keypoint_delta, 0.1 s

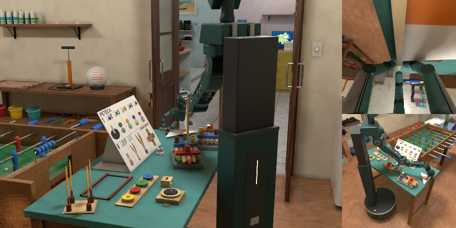R -29 643 2340, -61 76 22, -63 -29 -72, 21, tips 0 -19 152, 16 9 153, -17 10 152. Base. Camera 668, 0 23 97, 100 1 0

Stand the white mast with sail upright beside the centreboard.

R500503499494497494505502507t500505500i496497500m504498500
